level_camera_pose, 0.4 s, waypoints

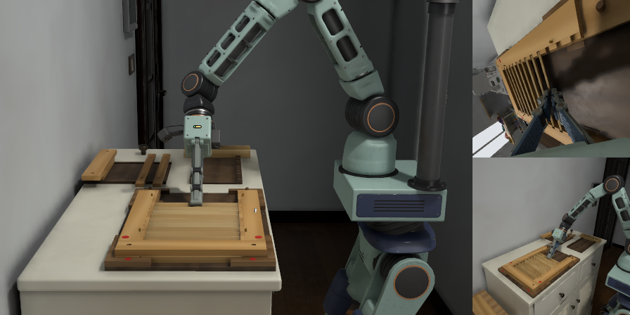R -82 450 1379, 1 76 -65, -1 65 76, 5. Base. Camera 480, 0 25 97, 100 -1 0
R479612595501576435499565576005 B500500500

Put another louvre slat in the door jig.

R479612595501576435499565576019
